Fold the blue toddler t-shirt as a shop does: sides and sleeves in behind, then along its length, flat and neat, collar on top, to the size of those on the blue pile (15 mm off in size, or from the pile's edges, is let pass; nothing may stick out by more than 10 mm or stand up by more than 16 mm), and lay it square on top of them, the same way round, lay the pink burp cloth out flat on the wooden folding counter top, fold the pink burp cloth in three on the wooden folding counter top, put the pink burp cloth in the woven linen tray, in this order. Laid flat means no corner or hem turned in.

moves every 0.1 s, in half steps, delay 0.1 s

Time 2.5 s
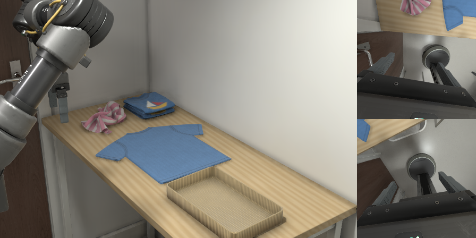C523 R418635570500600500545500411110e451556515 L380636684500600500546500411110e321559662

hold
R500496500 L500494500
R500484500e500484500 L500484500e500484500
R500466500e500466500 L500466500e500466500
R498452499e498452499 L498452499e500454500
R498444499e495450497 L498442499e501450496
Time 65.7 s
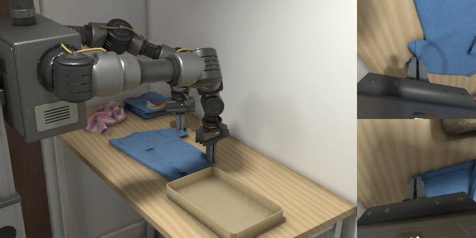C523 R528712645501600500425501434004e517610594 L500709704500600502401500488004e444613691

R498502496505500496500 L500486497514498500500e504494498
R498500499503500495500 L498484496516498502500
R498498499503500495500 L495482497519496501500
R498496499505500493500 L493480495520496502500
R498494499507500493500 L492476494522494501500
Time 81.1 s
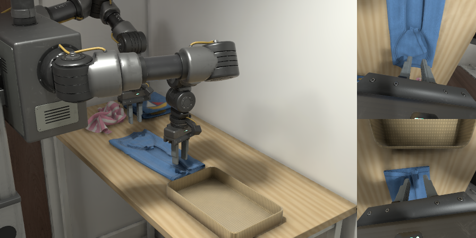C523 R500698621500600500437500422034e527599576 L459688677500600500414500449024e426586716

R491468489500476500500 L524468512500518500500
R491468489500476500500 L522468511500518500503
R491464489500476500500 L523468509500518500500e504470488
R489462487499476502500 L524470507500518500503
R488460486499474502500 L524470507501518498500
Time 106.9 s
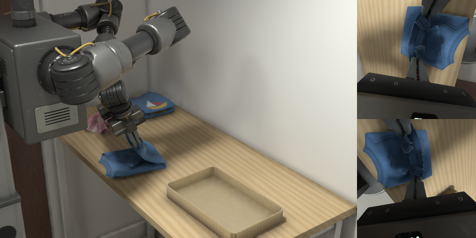C523 R464690631527593526585464539003e493587619 L453689655537593503415536462004e434596707

R486532492503500495500 L486534492502502494500
R487532494503500495500 L487532494502500494500
R489532495503500495500 L491532496501500496500
R493530495 L493530495501500496500
R497528498502502497500 L494528498501502496500
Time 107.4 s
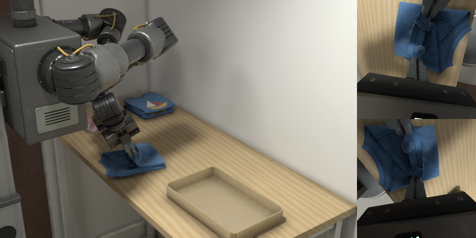C523 R461698629531591528584460537003e483597626 L450698654542591504416540463004e437606704

R498528499502502497500 L497526498502502497500
R498526499502500497500e490538503 L498526499502500497500
R500522500502500497500e498538499 L500522500501500496500
R500518500502500497500e499530502 L500520500
R502516501 L502516501
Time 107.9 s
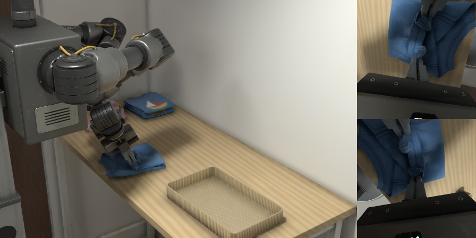C523 R461705629534589530583457536003e481606627 L450704653545589504417543464004e436615704

R502510501501500498500 L500510500501500498500
hold
hold
L500500500
hold
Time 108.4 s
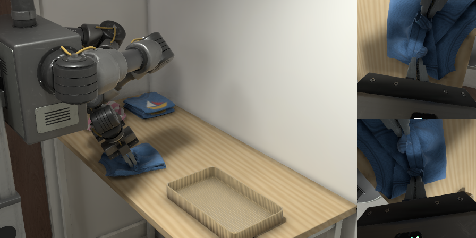C523 R461706629534589530582456536003e480608627 L450706653546589505418544464004e435618704

hold
hold
hold
R502500501
hold
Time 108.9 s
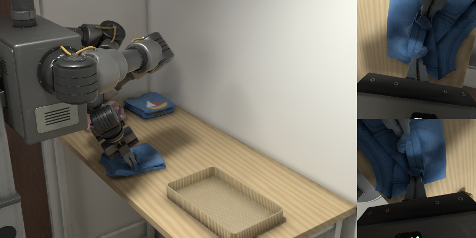C523 R461706629534589530582456536003e480608627 L450706653546589505418544464004e435618704

hold
hold
R500498500500500500510 L500498500500500500508
R500496500500500500508 L500496500
hold
L500498500499500502500
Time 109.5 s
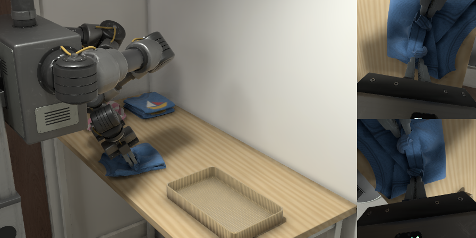C523 R461706629534589530582456536003e481608627 L450706654546589505418544464012e435617704

R500500497497500505500 L500500500498500506500
R498500499493500510510 L500500500497500510500
R498500499492502514500 L498500496494500515500
R497500498492502519505 L497498498493500520504
R495498497489500522500 L495498497494500523500
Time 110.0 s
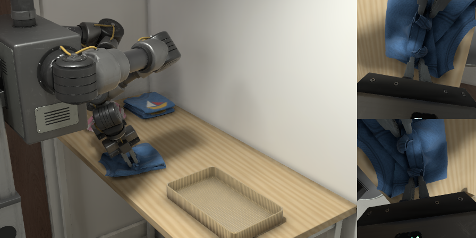C523 R461706629529592526585462537013e487607624 L449706653539592503415537463012e433616707

R494498498488500524503 L494498498493500524508
R492498497487500525500 L492498497490500527500
R492498497486500527504 L492498497490500527504e493480510
R492498497485500528500 L492498497491500530500
R491496496485500528505 L492496494491500530504
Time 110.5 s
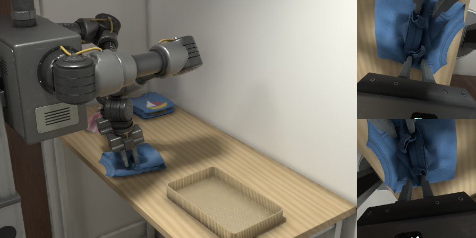C523 R459705628510598516591484539023e504606611 L448705653518598496409515462024e430612711

R491496496486500527500 L492496494492500529500
R491496496487500525503 L492496497491500526504
R492496497488500524500 L492496497493498524500
R494496498489500519500 L492496497494498523500
R494496498491500516500 L494496498494500518500
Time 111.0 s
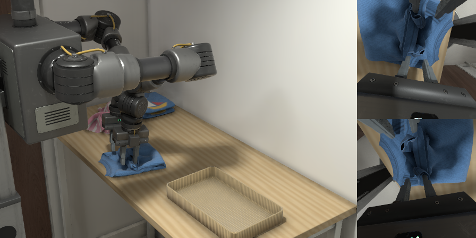C523 R457705627487599503591510540031e514608600 L446704652494599488409490461032e431609711

R497498498494500513500 L496496499495500514500
R497498498 L498498499497500508500
R498500499498500503503 L498500499499500502503
L498500499500500500500
R500500500
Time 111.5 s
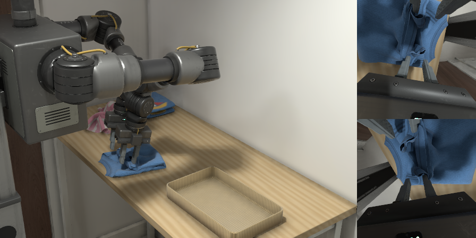C523 R456704627478598498590521539031e516608597 L445704651484598485410479461032e431609710

L500500500
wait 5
R500500497
hold
hold
hold
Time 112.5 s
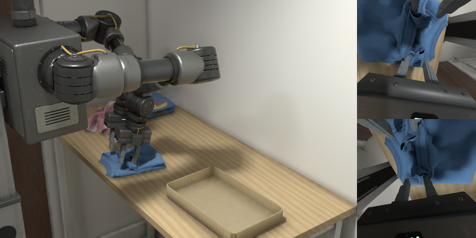C523 R456704627478598498590521539034e516609597 L445704651484598485410479461035e431609710

R505496503 L508494503
R510490507 L514490505
R515488510 L520490507
R517492510 L519494504
R520498509 L524498505
R522502511e503492495 L524502505
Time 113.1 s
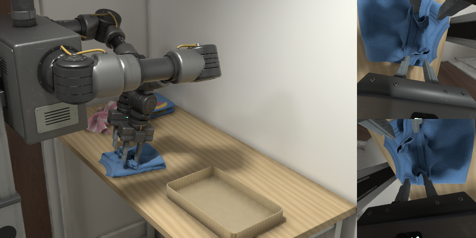C523 R459702628478598498590521539034e517607596 L448702652484598485410479461035e432608710

R519504511e501494498 L524506505
R516506509e501498498 L519508501
R508510503 L508510499500500500497
R502510501 L502510497
R496510499 L496510495
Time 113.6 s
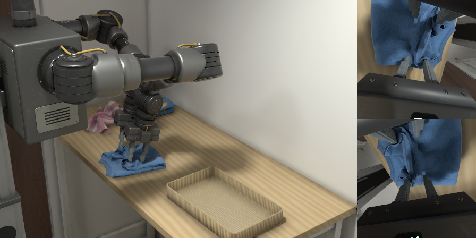C523 R463704631478597498590521539034e517606595 L453704653484598485410479461035e433608708

R494510498 L493508495
R492506497 L492506497
R491502496 L492502497
R491500496500502500497 L491500496
R491500496500502500509 L491500496500500500503
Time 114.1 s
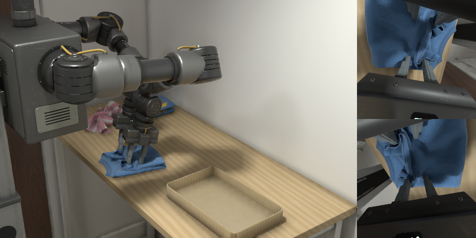C523 R462705630478598498590521539034e517608596 L452705652484598485410479461032e433610708

R489500495 L489500495
R485500494 L487500494
R483500493 L486500492
R483500493 L484500491500500500497
R483500493 L481500492
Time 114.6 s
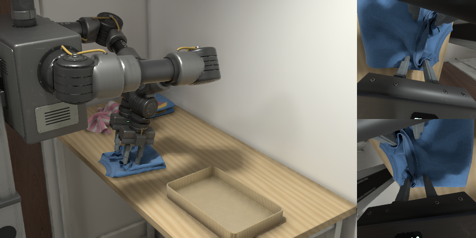C523 R459706629478598498590521538033e516609596 L449705651484598485410479461035e433611708

R481500492 L481500492500500500496
R480500491 L480500491e500500500
R480500491 L479500492500500500503e500500500
R477500491 L477500491
R475500490 L475500490
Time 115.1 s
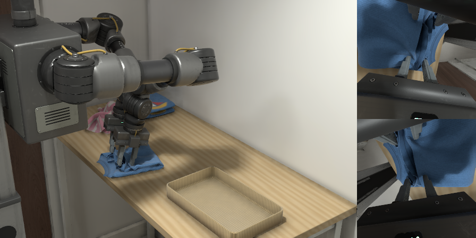C523 R454706626478598498590521538033e515610598 L444705649484598485410479461031e433611708

R474500489 L474500489
R476500488 L477500491
R486500492 L485500494
L494500498
R498500499
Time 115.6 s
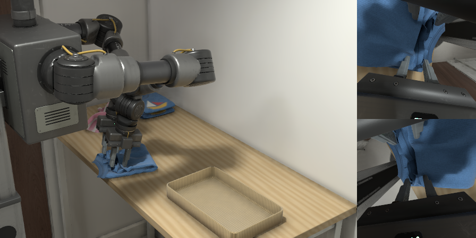C523 R448706624478598498590521538033e513612600 L439706646484598485410479461034e432612709

hold
hold
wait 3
R502492501 L500492500
R502484501 L500486500
R502478501e499474504 L500478500
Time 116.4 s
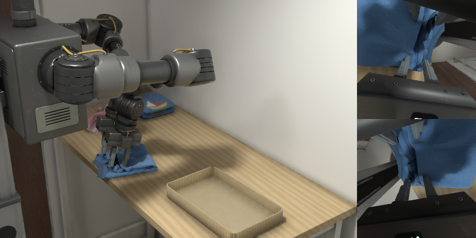C523 R448705624478598498590521538033e513612600 L439705646484598485410479461034e432612709

R500474500 L500476500
R502472501 L502472501
R504472501501500498500 L504472501
R512474496501498496500 L509472504502500497500
R521474491500498493500 L513472506505500496500
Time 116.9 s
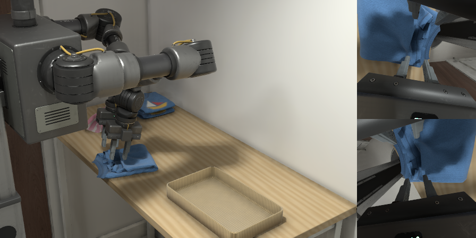C523 R449698624479598499590520538033e513605601 L439698647484598485410480461034e432607710

R535472481500500493500 L519470511506500495500
R547472472501500491500 L522468513506500495500e505460496
R561472462500500490500 L530466516506500492500
R568472455500498490500 L535466520506500492500
R574472452500498493500 L537468521506500495500
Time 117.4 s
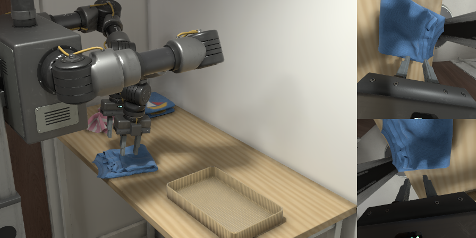C523 R461691618486599499591513539033e518596595 L445690650490599490409487460034e433598709

R578472452501500491500 L538468522506500495500
R579474451500500490500e533460423 L538470522506500495500
R576474451500500490500e528460422 L537470524506500492500
R571476455499500492500e522466425 L534474521506500492500
R563478459499498492500e517474431 L531476519506500492500
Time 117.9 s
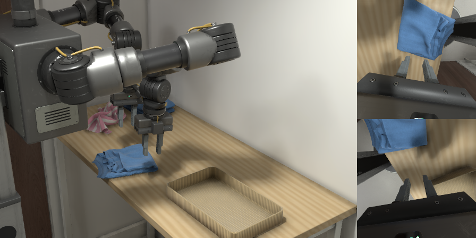C523 R480684605494600500592506540033e527587575 L455682656496600496409494460034e433590709

R554482465500498490500e512478445 L526480516506500495500
R544486472501500491500e506482457 L522482513506500495500
R524492483 L513490506
R509496494500500497500 L505496503
hold
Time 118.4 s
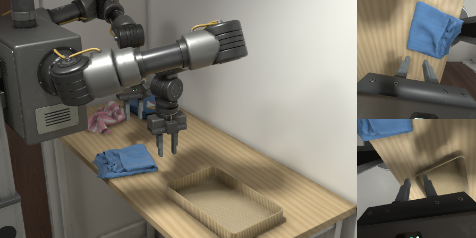C523 R491680598500600500592500540033e529582562 L460678659500600500408500460034e433585708

hold
hold
hold
L497500500 B500500498
R500500497 L496500502 B500500495
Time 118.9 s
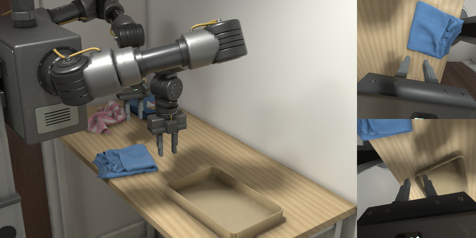C523 R491680598500600500592500540033e529582562 L460678659500600500408500460034e433585708

R500500493500502500500 L497500505501498498500 B500500492
R500500490 L497500505 B500500490
R500500490500502500500 L494500505500496500500 B500500488
R501500491500502500500 L490500507 B500500485
R501500491500504500500 L487500511500496500500 B500500483
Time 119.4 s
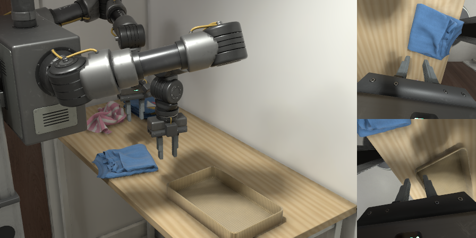C523 R492681593500600500593500536033e529582557 L461678658500600500408500461034e435585707

R500500493 L485498514500494500500 B500500482
R500500493 L483498517500494500500 B500500480
R499500494 L482500519500492500500 B500500479
R499500494500502500500 L481500521500492500500 B500500478
R501500496 L479500522500492500500 B500500477
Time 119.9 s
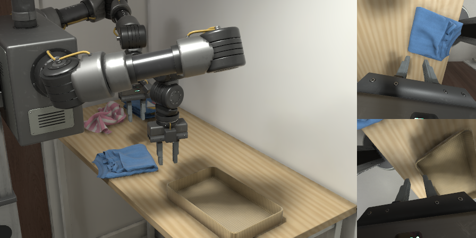C523 R492681584500600500596500527033e527582545 L462678657500600500407500463034e440585708

R501500496 L478500524500492500500e481494523 B500500476
L477500523500492500500e481492523 B500500476
L475500524500490500500 B500500476
L474500526500490500500 B500500476
L476500527500490500500 B500500477
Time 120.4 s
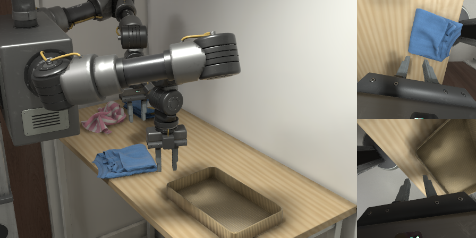C523 R492681573500600500598500518033e523582532 L463678656501600500407500463034e446585709

L477500525500490500500 B500500478
R499498502 L475500524502490501500 B500500478
L477500523502492501500 B500500479
R500500503 L478500524500492500500 B500500481
R502500504 L479500522499492502500 B500500483
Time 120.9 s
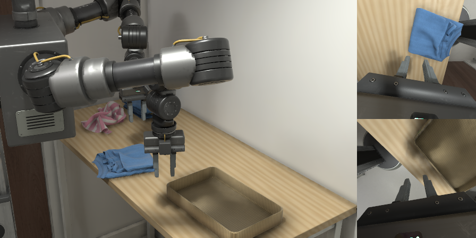C523 R490680565500600500599500510033e518582521 L463678656500600500407501463034e452585710

R500500507500498500500 L479500522499492502500 B500500485
R500500507 L482500519500494500500 B500500487
R501500508500498500500 L483500517500494500500 B500500489
R503500507500498500500 L486500512500494500500 B500500491
R503500507 L487500511 B500500493
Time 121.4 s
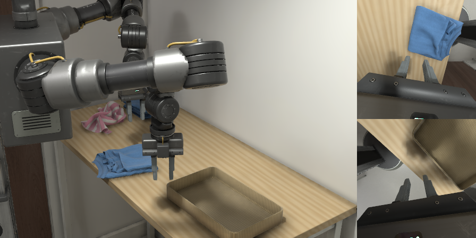C523 R490681562500600500600500506033e515582515 L462678657500600500407500462034e454585712

R501500508500498500500 L490500510500496500500
R500500510500496500500 L491500509
R500498510 L493500507500498500500
L494500505500498500500
R502500504 L498498503
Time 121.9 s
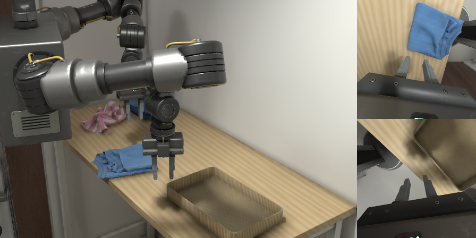C523 R490680563500600500600500508033e514582516 L460678659500600500408500461034e453586714

hold
R500500500
hold
hold
L505508493500502500503e507496493
L512520486499502502504e516494482
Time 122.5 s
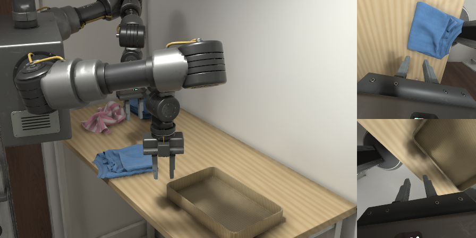C523 R490680563500600500600500508033e514582516 L460678659500600500408500460034e453585714

L521528481499502502500e522504472
L526532477499504502505
L527538472499504502500
L527542472500504503500
L527544472500504503500
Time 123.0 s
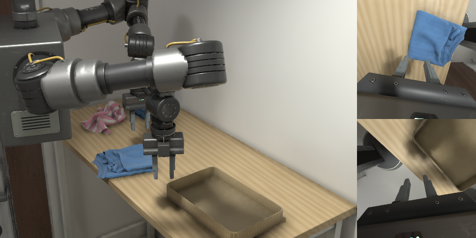C523 R490681563500600500600500508033e514582516 L466686653498600499407498463040e458588708

L528544474499502502503
L526544474499502502500
L521542478499504502500
L516538484499504502500
L510534490
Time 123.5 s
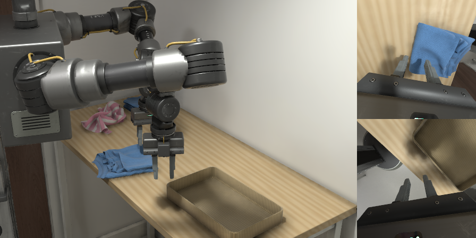C523 R490681563500600500600500508033e514582516 L472698647495600499406495466043e464598701

L506530495
L501526498
L500524500
L500524500
L500524500
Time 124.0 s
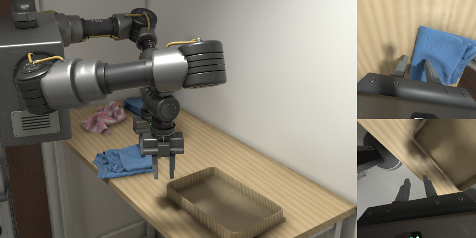C523 R490681563500600500600500508033e514582516 L474705646495600498406495466043e465605699

L498520499e501508498
L498516499
L500512500500502500500
L500508500
hold
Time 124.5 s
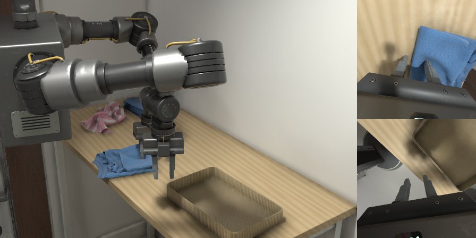C523 R490681563500600500600500508033e514582516 L473710646495600498406495467043e466608698

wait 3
L500502500
L499506502
L499506502
L500506500
L500506500
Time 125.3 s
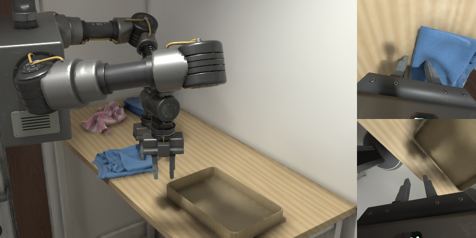C523 R490681563500600500600500508033e514582516 L473711646495600498406495467043e466609698

L498506499
L498504499
L500504500
L500504500
L500504500
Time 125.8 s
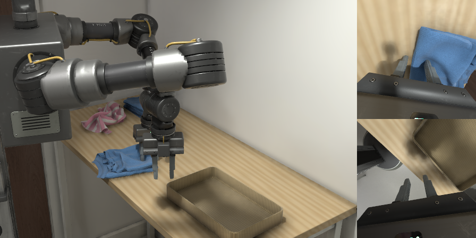C523 R490680563500600500600500508033e514582516 L473712646495600498406495467043e466610697

L500504500
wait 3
L500504500
hold
hold
L500504500500500500496
L497506500
L497504500
hold
L500504500500500497496
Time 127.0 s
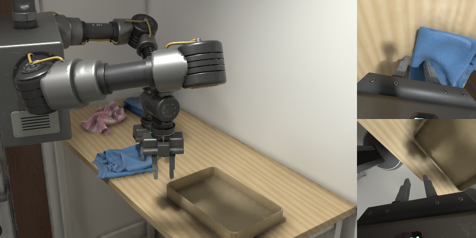C523 R490680563500600500600500508033e514582516 L473712646494600498406494467039e466610697

hold
L500506500501498498495
hold
L500504500
hold
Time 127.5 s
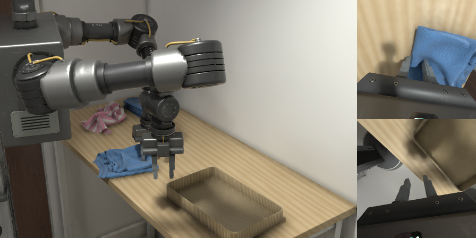C523 R490680563500600500600500508033e514582516 L473712646495600498406494466030e466610697

L500504500498500499494
hold
L500504503501500498500
hold
L500506500501500498496
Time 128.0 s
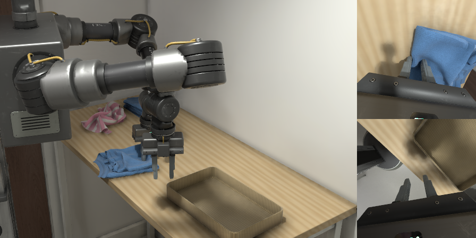C523 R490680563500600500600500508033e514582516 L472712646495600498406494466025e465610698

hold
L500504500
hold
L500504500500500500495
hold
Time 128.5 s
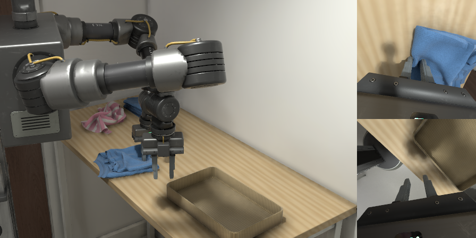C523 R490680563500600500600500508033e514582516 L472712646495600498406495466021e465610698

hold
hold
L499504502501500498495
hold
L499506502
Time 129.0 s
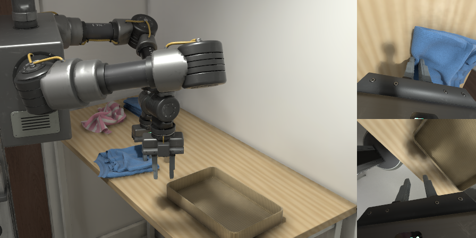C523 R490680563500600500600500508033e514582516 L472712646495600498406495466012e465610698

hold
L499504502500500500497
hold
hold
hold
L499506502500500500497
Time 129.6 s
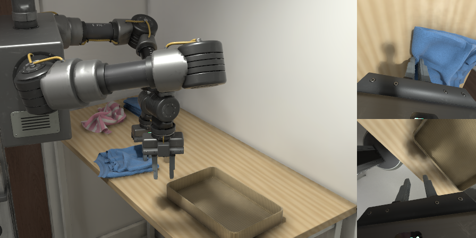C523 R490680563500600500600500508033e514582516 L472712645495600498406494467009e465610698

hold
L497504500
hold
hold
L497504500501500498490
hold
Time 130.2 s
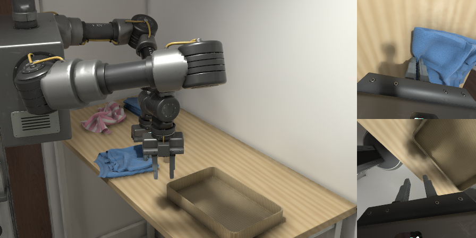C523 R490681563500600500600500508033e514582516 L472712645495600498406494467005e465610698

L497506500500500500500
hold
L499504502
hold
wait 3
L498496499
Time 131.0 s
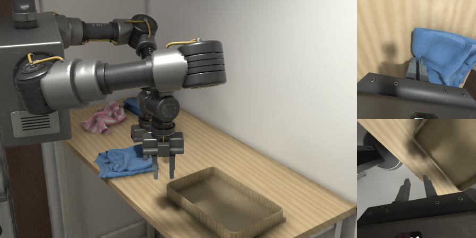C523 R490680563500600500600500508033e514582516 L472712645495600498406495467004e465610698

L497492500
L496484499500500503500
L496478499499500504500
L497472498
L497468498498500503500
